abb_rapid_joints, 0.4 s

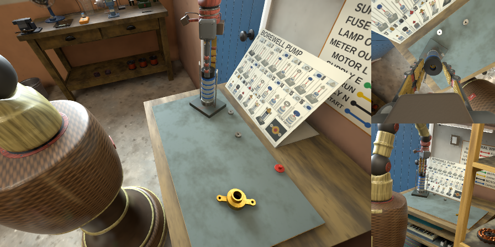R joints 8 19 26 85 0 49 42, 635 -87 204, 0 0 -100, -77 -64 0, 52. Torso joints 299. Base. Camera 218 -561 555, 36 59 -72, 81 -58 -8
MoveAbsJ [8.3,19.1,26.0,85.1,0.0,49.3,42.1], vmax, fine, tool0;
g_MoveTo 52.1;
Set_torso [299.4];
Set_base [0.0,0.0,0.0];

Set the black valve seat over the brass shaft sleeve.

MoveAbsJ [8.3,19.3,26.1,85.0,0.0,49.0,42.1], vmax, fine, tool0;
g_MoveTo 46.9;
